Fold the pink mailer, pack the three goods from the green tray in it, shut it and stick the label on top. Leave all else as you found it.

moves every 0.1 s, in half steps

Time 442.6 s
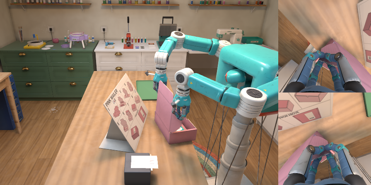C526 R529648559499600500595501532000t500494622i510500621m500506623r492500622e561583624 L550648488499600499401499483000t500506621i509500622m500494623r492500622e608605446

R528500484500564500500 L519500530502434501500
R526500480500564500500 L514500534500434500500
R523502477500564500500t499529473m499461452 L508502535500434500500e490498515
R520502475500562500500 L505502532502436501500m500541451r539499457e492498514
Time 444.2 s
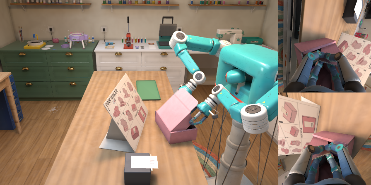C526 R553666556430569481564548440000t500494622i510500621m500505623r492500622e561585614 L569666504430569481475452416000t500506621i508500622m500494623r492500622e614622443

R513528503495498529500t499530472m498461451 L515530504488504529500
R506510499499500512500t499530472m498461451
Rt499530472m498461450
Rt499530472m498460450 Li460499457m500541450r538499458
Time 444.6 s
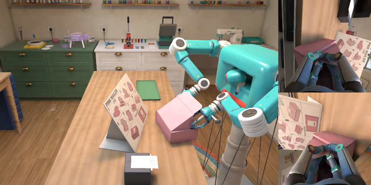C526 R555669556422559478558554439000t500494622i510500621m500506623r492500622e560592609 L571669504422558479480445419000t500506621i508500622m500494623r492500622e615626444

R497500498502500501500t499530472m498460450 L499500502500498500500
R488500499502494501500t499530472m498460450 L502500507500492500500
R478500498502486501500t499530472m498460450 L506500512498484499500i460499458r539499458
R473500499502482501500t499530472m498460450 L506500515497480500500
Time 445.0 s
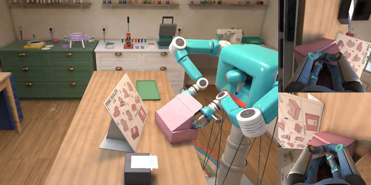C526 R553669556424559474561554443000t500494622i510500621m500506623r492500622e560590612 L572669505423559475485445418000t500506621i508500622m500494623r493500622e613628447

R471500498502482501500t498530472i466500467m498460450 L505502517499480502500t500471473i460499458r538499458
R474500497502482501500t498530472m498460450 L506502515500482500500i460499458r538499458
R475500496502482501500t498530472m498460450 L505500517498482499500i460499458r538499458e476498540
R474500497500484503500t498530472m498460450 L505500519498482499500i460499458r538499459e449442554
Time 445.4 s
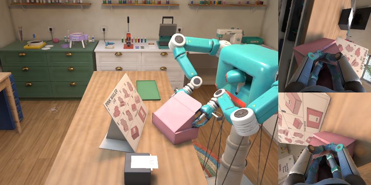C526 R548669555427559465568555451000t500494622i510500621m500506623r492500622e560587618 L573669507427559466495446416000t500506621i508500622m500494623r493500622e610631455

R475500496499482502500t498530472m498460450 L504500518498480499500i460499458r538499459e441414558
R475500496500482500500t498530471m498460449 L502500517497480500500i460499458r538499459e453426560
R477500494502484501500t498530471m498460449 L503500515499482502500i460499458r538499458e468448554
R488500496502490501500t498530471m498460449 L503498510500488500500i460499458m500541449r538499458e483470535
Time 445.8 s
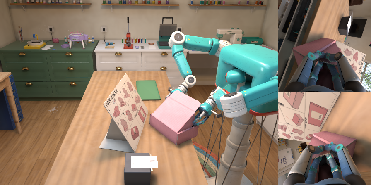C526 R542669554433559455574555461000t500493622i510500621m500506623r493500622e560584624 L574669510432558456507445417000t500506621i508500622m500494623r493500622e600616467

Rt498530472m498460449 L499498504i460499458r538499458
R500502500t498530472i466500468m498460449 Li460499458r538499459
Rt498530472m498460449 Li460499458r538499459
Rt498530472m498460449 Lt500477481i467498471m500536464r532498471
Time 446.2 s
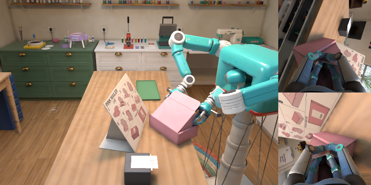C526 R541669554434559453575555464000t500493622i510500621m500506623r493500622e560584625 L574669511433559454510445417000t500506621i508500622m500494623r493500622e600615468

Rt498530472m498460449 Lt500491495i487499493m500515491r513499493
Rt498530472m498460449r538500459 Lt500501500i501500500m500499500r499500500
Rt498530472m498460449 Lt500502500i502500500m500498500r498500500
Rt498530472m498460449 Lt500503499i503500499m500497499r497500499
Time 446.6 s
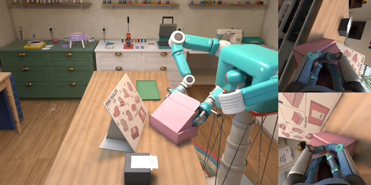C526 R541669554434559453575555464000t500493622i510500621m500506623r493500622e560584625 L574669511434558453510445417004t500509622i510500623m500492623r490500623e600615468

Rt498530472m498460449 Lt500503499i504500499m500496499r497500499
Rt498530472m498460449 Lt500513500i513500500m500484499r487500500
Rt498530472i467500469m498460449 Lt500519500i519500500m500480500r484500501
Rt498530471m498460448 Lt500519500i519500500m500485501
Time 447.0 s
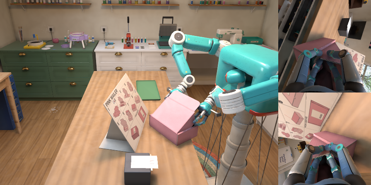C526 R541669554435559453575555464000t500493622i510500621m500506623r493500622e560584624 L574669511434559453510445417026t500520622i520500622m500481622r481500622e600615468

Rt498530471m498460448r538500458 Lt500508501i510500501m500492501r492500501
Rt498530471m498460448 Lt500500501i501500501
Rt498530471m498460448
Rt498530471m497460448 L504500501500502500500
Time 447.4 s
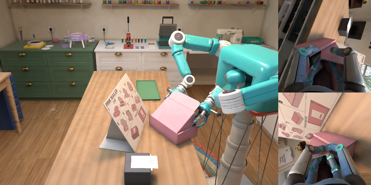C526 R541669554434559453575555464000t500493622i510500621m500506623r493500622e560584624 L574669511434559453510445417041t500528623i529500623m500473623r474500623e600615468

Rt498530472m497460448 L515490510498510499500t500499500i498500500e493474505
Rt498530472i467500470m497460448 L528478517497520498500e489452514
Rt498530472m497460448 L535474517496526499500e488440516
Rt498530472m497460448 L534474512497526498500e491436511
